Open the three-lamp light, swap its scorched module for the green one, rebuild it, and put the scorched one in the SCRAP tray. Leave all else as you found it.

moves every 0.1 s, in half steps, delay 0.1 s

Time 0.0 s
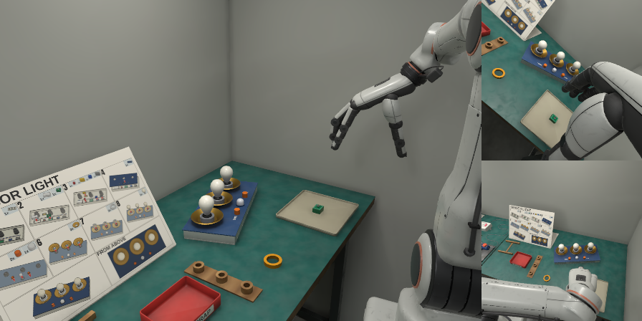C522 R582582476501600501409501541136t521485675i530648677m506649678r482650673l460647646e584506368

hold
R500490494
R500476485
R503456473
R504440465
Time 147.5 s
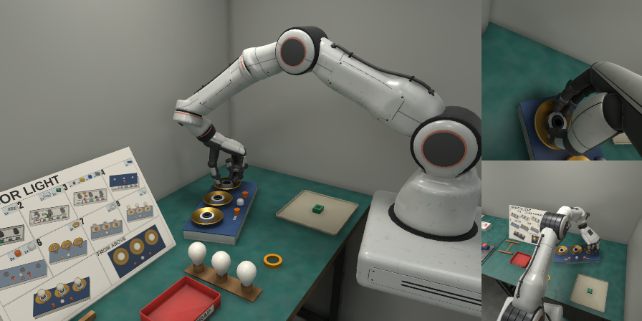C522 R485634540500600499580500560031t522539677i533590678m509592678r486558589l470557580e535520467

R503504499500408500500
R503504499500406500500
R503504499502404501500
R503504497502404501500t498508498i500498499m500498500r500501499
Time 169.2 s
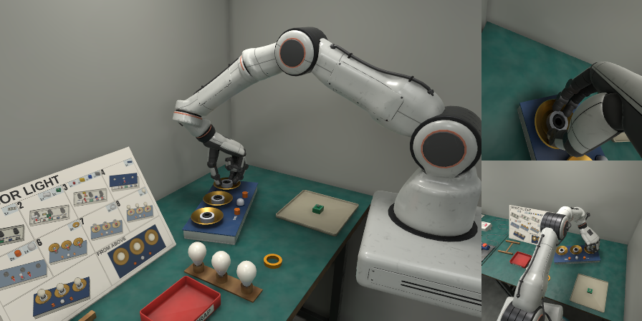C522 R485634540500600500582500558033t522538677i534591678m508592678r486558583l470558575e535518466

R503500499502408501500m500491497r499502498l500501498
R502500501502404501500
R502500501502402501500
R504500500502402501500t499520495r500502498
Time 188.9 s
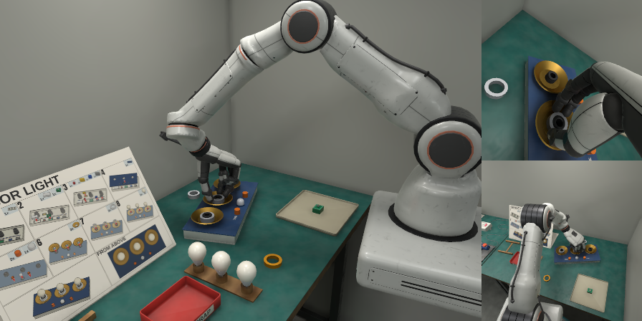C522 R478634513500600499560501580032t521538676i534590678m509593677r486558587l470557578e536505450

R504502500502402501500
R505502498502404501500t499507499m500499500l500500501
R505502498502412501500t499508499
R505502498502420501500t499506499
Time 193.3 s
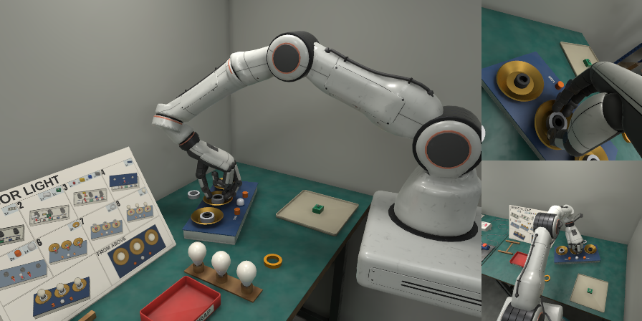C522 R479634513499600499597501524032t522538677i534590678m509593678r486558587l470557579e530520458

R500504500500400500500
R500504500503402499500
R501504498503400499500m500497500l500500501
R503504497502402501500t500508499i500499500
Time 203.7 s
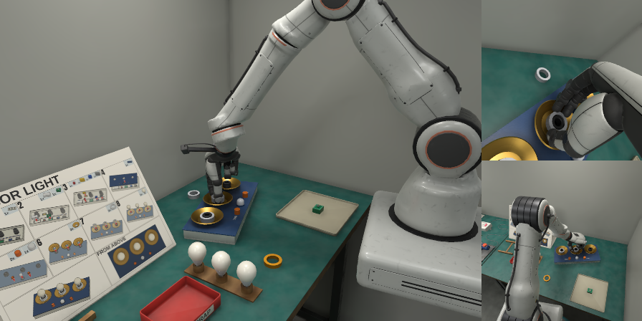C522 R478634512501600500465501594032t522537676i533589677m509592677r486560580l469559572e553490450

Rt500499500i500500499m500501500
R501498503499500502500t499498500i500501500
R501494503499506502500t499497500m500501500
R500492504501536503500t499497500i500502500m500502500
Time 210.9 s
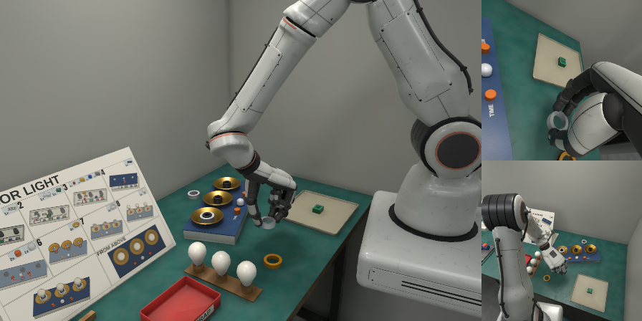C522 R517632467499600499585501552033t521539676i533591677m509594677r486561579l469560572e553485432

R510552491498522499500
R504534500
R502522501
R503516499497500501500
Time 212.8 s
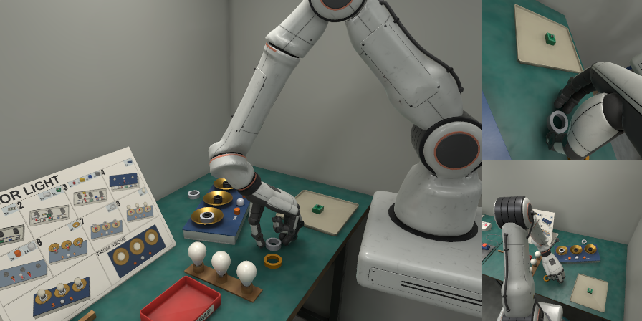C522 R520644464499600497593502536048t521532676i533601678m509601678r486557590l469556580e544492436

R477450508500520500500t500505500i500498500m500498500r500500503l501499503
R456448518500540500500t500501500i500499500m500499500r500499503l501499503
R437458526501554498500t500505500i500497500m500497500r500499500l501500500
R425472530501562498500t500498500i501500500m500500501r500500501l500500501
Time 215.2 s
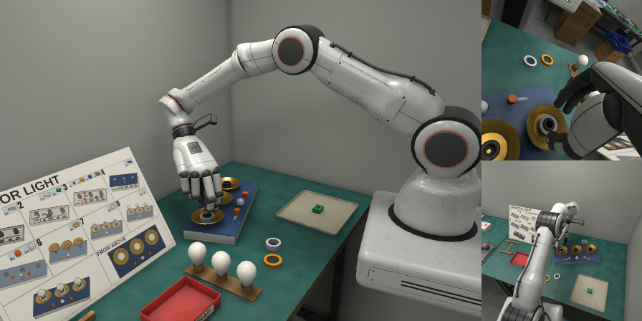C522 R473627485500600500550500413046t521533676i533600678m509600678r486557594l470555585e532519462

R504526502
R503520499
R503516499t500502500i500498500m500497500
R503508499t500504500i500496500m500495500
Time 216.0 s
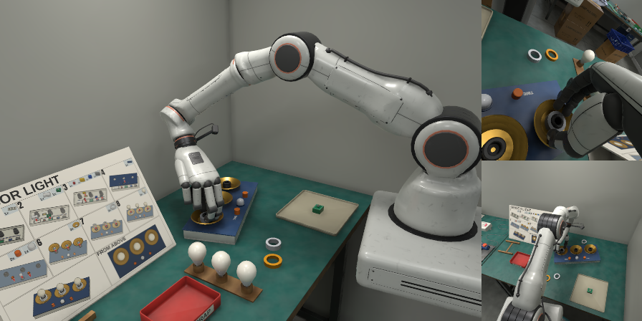C522 R473635485500600500550500413036t521537676i533595678m509593678r486557594l470555585e531523463

Rt500499500i500496500m500501500
Rt500498500i500496500
Ri500495500
Rt500506499i500498499m500496499r500500498l501500499
Rt501512498i499495498m500492498r500500496l501500496
R502500501500494500500t501519496i499492497m500490497r500500496
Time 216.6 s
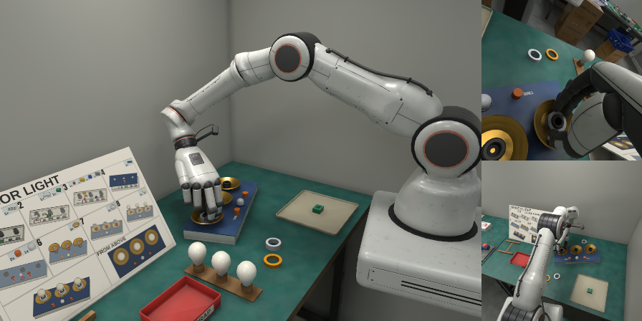C522 R473635485500600500550500413034t521537676i534591678m509593678r486557594l470555585e531523463

R501500503500458500500t501514497i499493498m500492497r500500496l501501496
R501500503500420500500t501510498i499495499m500494498r500500496l501501496
R499502502502404501500t500503500i499498500m500496499r500500496
R499502502503402499500t500502500r499501497l500501498
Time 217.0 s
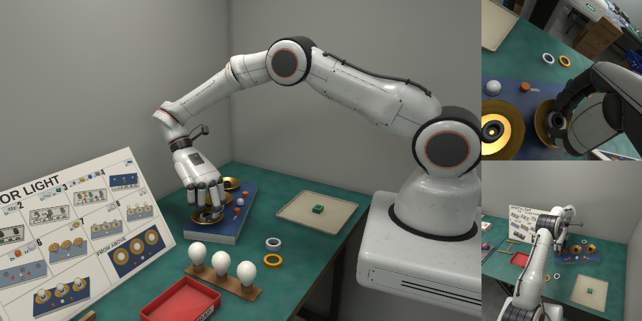C522 R473635485499600499574500432030t522540676i534590677m509592678r486557588l470556579e528525460

R499502502503400499500m500496499
R499502502503400499500
R499502502503400499500t500503499i500498499r500501501l500500501
R499504502503400499500
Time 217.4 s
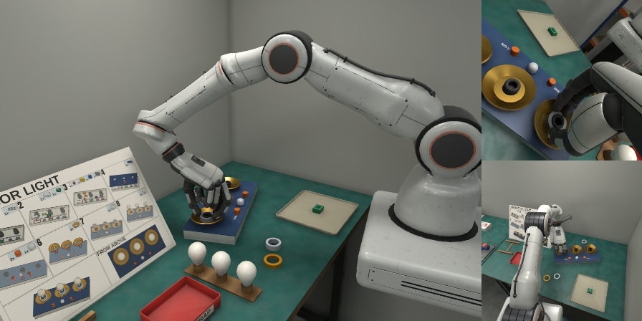C522 R473635485499600499600501500031t521539676i533590678m509592678r486558586l470557577e526520449

R497502501503402499500
R497502501503402499500
R497502501502402501500
R499502502502400501500
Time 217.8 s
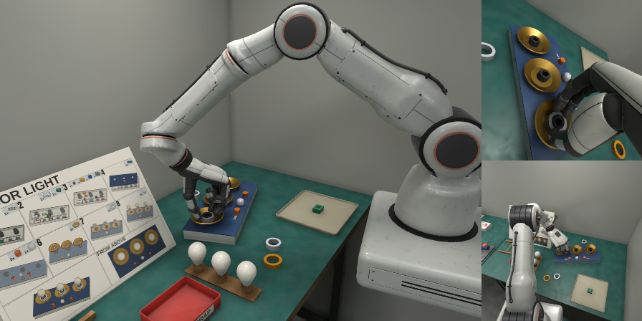C522 R472635485500600499573500568031t520538676i533590677m508592678r486559587l469557578e531507439

R500502500504400502500t502505499i500500501m500497499r500500501l501499501
R498502499504402502500
R500502500501400503500
R501502498501404503500
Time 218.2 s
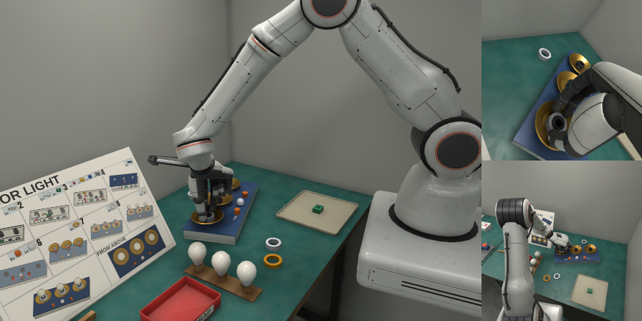C522 R472634485501600500507500600033t521536676i533590678m508591677r486558588l470556579e542494435

R505502498502424501500t499508499i500500499m501500500
R507502499502440501500
R506502500499448502500t497507499
R506504502499454502500t498505499m500499500
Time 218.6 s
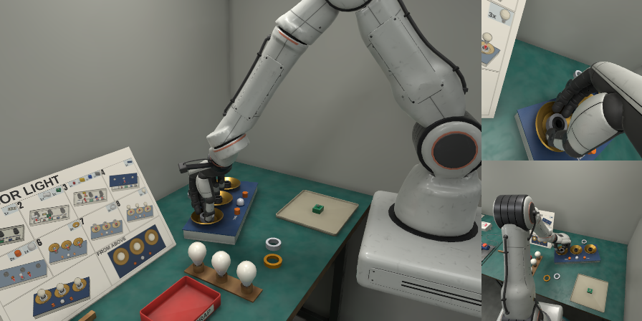C522 R471634484501600500449500586032t524537676i533589677m509590677r486558588l470556579e551487438

R506504502500474500500t499501500m500499500
R504502502t500499500m499500500
R504498502t499498500i500501500m500501499
R504494502501504503500t499497500i500503501m500502500
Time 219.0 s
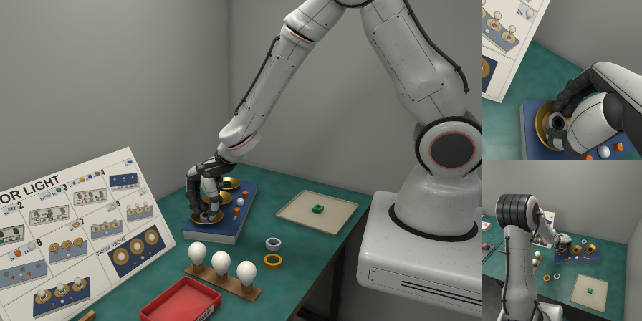C522 R472635484501600500432501573033t525537677i533590677m509591678r486558588l470556579e554486441

R503494503501522503500t499497500i500503500m500502500
R501496503500542500500t499495500i500507500m500507500r500500501l500500501
R503498499501552498500t498497500i500507500m500507500r500500503l500500502
R503500499501560498500t498500500l500500502
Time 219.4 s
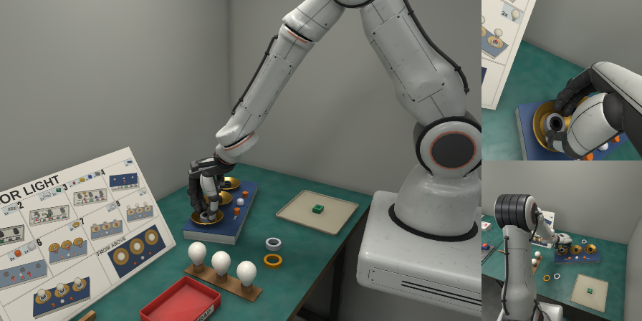C522 R472634485499600500445500584040t524533677i533594677m509595677r486558588l470556579e553486439

R502498501500576500500i500503501m500502501r500500503l500500502
R502500501500592500500r500500503l500500502
R503502499499598497500r500499502l500500502
R503502497497598497500i500503500r500499502
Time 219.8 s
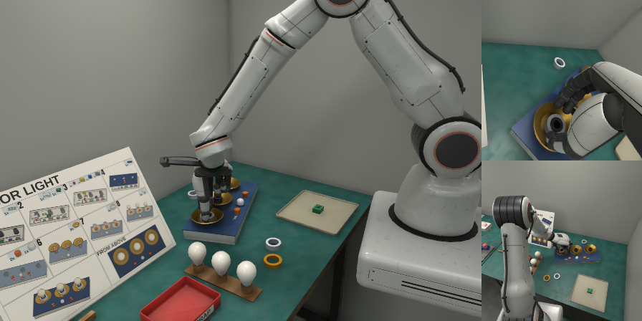C522 R472633485498600500499500600046t522532677i533598678m509600678r486558592l469556582e545491435

R503502497499598497500i501503500l501499501
R505502498499598497500l501499501
R504502500498600499500t499500500
R504500500496598498500
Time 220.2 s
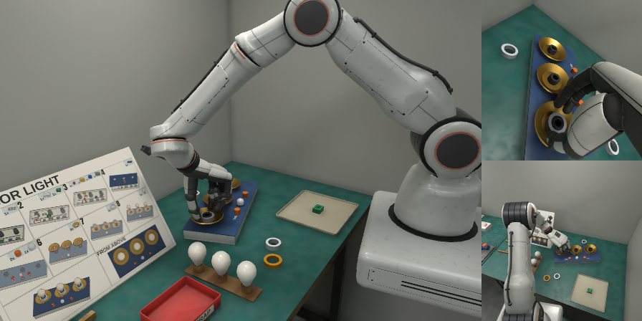C522 R472634485499600501567500574046t522533677i534600678m509600678r486557594l470555584e533504438

R504500500496598498500
R504500500497598501500
R504500500497598501500i499500500
R504500500497598501500
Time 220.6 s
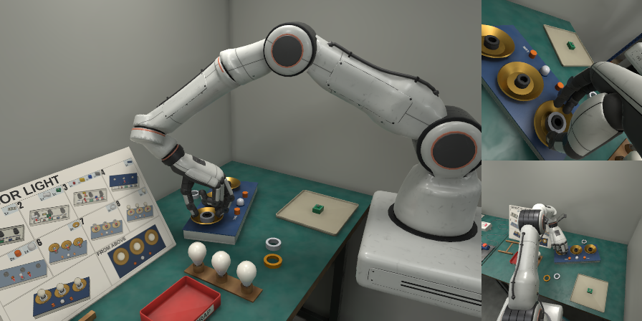C522 R473634485500600501600500508047t521533676i534601678m509600678r486557594l470555584e526519447

R503500499497600501500i500499500
R503498499497598501500t500504500i500496500m500495500
R505498498497598503500
R503498499497582503500t500504500i500495500m500495500
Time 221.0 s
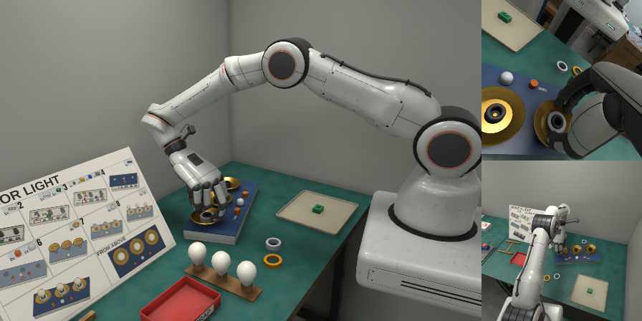C522 R473634485501600501579500438044t521534676i534599678m509599678r486557594l470555584e527526458

R503502499497546503500t500504500i500496500m500495500
R501506498t500504500i500496500m500495500
R501502498499502502500t500499500i500495500m500499500
Ri500495500m500500499
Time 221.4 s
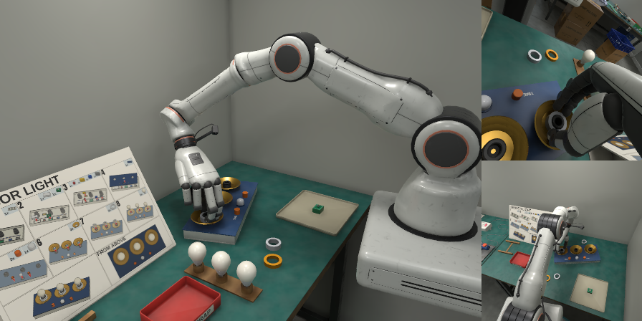C522 R474635485501600500549500413035t521538677i534594678m509593679r486557594l470555584e531523463

Ri500495500
R502500501t500504500i500499500m500497500
R501500503499484502500t501511498i499497499m500494499r500500497l500501498
R501500503499446502500t502518496i499494498m499491497r500500496l501501496
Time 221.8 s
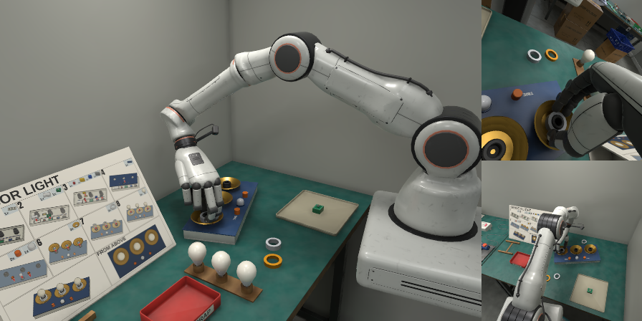C522 R474635485500600500550500414034t521537677i534591678m509593678r486557594l470555584e531523463

R499502502500414500500t502519495i499491497m499490496r500500496
R499502502502402501500t501519495i499490497m499489496r500500496l501501496
R500502500503400499500r500500496l501501497
R499502502503400499500r500500496l500501497
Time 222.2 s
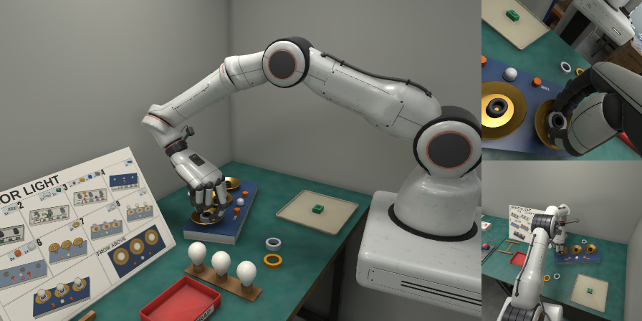C522 R473635485499600499591501459031t522539676i534590678m508592678r486557588l470557579e527525457

R497502501503400499500t501516496i499492498m500491497r500501496l500501497
R499502502503400499500
R499502502503400499500r499501496l500501497
R498502499503400499500
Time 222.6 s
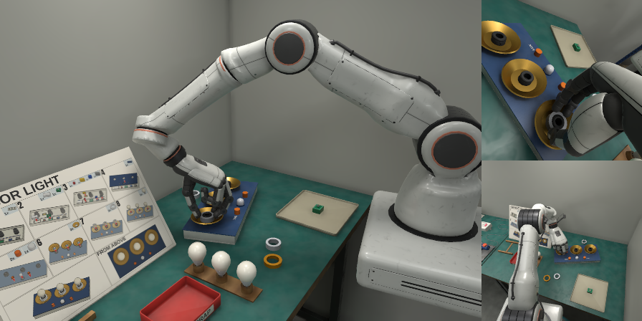C522 R473635485499600499594501533031t521539676i534589678m508592678r486558584l470558576e527516445

R498502499503402499500
R500502500502402501500r500502499
R500502500502402501500
R500502500504402502500
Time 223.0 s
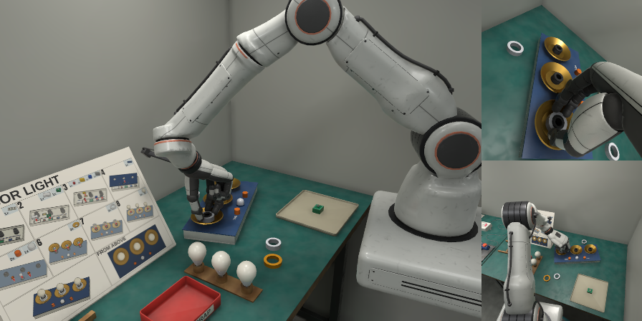C522 R472634485500600499546501589031t520539676i534589678m508592678r486559581l469559574e535502437

R500502500504402502500t502515497i499495499m501493498
R500502500502402501500t502512498i499497499m501495499
R500502500502408501500t502508499i499500500m501498500r500500502l501499502
R501504498501428503500r500499503l501499503
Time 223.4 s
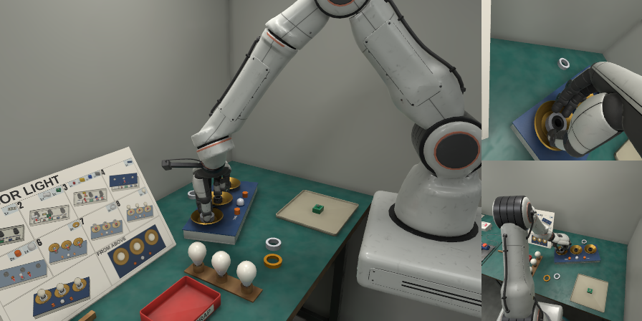C522 R472634485501600500474500597032t521537677i534588678m509591678r486560581l469559574e546490436

R503504499499444502500r500499504l501499504
R500502500499448502500t500510498r500499503
R503504499499458502500t500505499m500499500r500500501l500500501
Rt499500500i500499500m500499500r500500498l500500498
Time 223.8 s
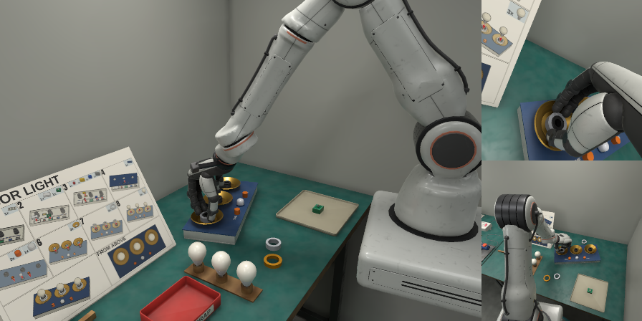C522 R472634484501600500436501576033t523536677i533589678m509591678r486558586l470557578e553486440

R502502501t499499500i500501500m500501500
R502498501t499498500i500501500m500502500
R502494501502508501500t499498500i500503500m500502500
R501494503502530501500t499497500i500503500m500503500
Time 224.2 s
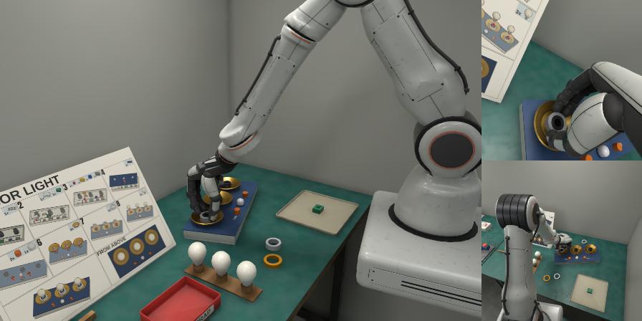C522 R472634484500600500433500574036t523534677i533591678m509593678r486558584l469557576e554486440

R500496500500546500500t499495500i500509500m500507500r500499503l500500502
R503500499500550500500t500497500r499501505l500500504
R502500501500564500500t499500500r499500505l500500504
R501500503501584498500t500501500r500501505l500500504
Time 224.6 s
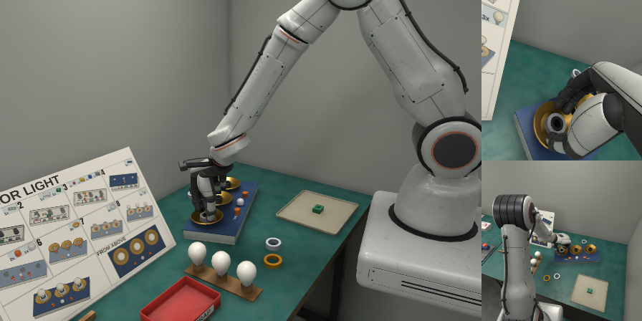C522 R472633485499600500469500595047t521531677i533598678m509599678r486559588l469557580e549488437

R502502501499594497500m499502500r500500503
R503502497499598497500t500501500i501502501r500500503l500500502
R505502498499600497500i501503501r500499502l501499502
R504502500499600497500i501503500
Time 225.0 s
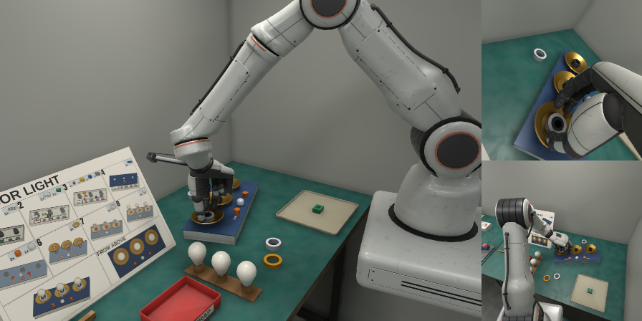C522 R472633485499600501532500595047t521532677i534599678m509601678r486558592l469557582e541495435

R504500502498596499500r500499502
R504500502498598499500m500499500r500499501l501499501
R504500502498598499500
R504502502498598499500
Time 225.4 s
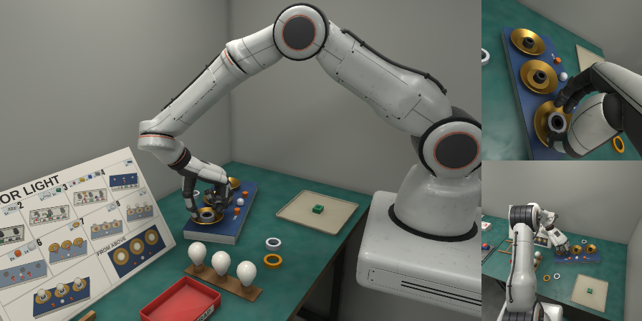C522 R473634485500600501588500548047t521533677i534601678m508601678r486557594l470556584e530509440

R504502500497598501500i499500500
R504500500497598501500i500499500
R504500502497598501500i500499500
R504500502497600501500t500501500i500500501m500499500
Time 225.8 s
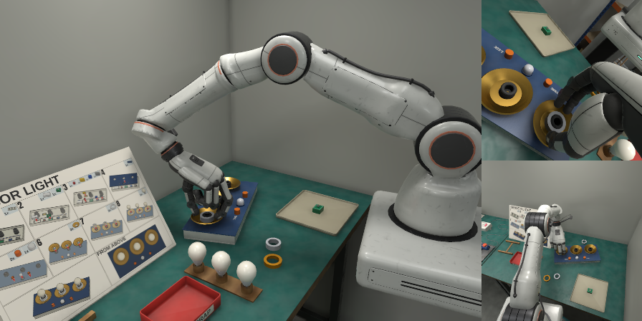C522 R473634485500600501597500475046t521533677i534601678m508600678r486557594l470555584e525522451

R504498500497598501500t500506500i500496500m500495500
R504498500497596501500i500495500
R504500502499574502500t500505500i500494500m500495500
R504502502498534504500t501500500i500495500m500495500
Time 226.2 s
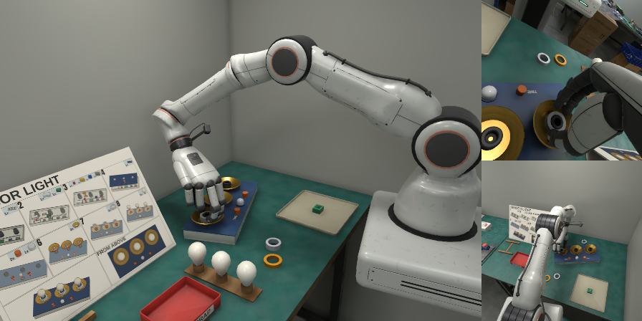C522 R473634485502600501556500417037t521537677i534596678m508595678r486557594l470555584e529524461

R503504499i500494500m500495500
Ri500494500m501500500
Ri500498500
R504500502500500500500t501510498i499497499m500496499r500500499l500500499
Rt501517496i499494498m499492497r500500496l500500496
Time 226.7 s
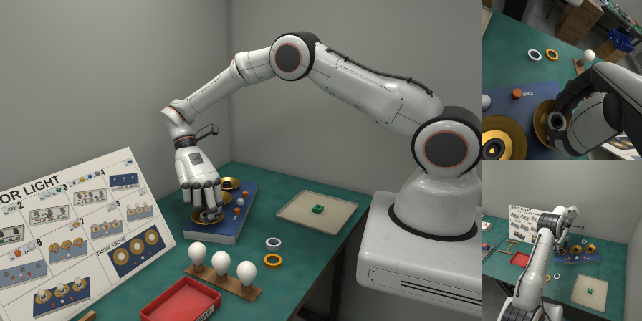C522 R473635485500600500550500413035t521536677i534591679m509593678r486557594l470555584e531523463

R501502503500474500500t502521494i498491497m499489496l501501496
R501502503500434500500t502520495r500500496l501501496
R501502503500408500500r500500496l501501496
R499502502502402501500r500500496
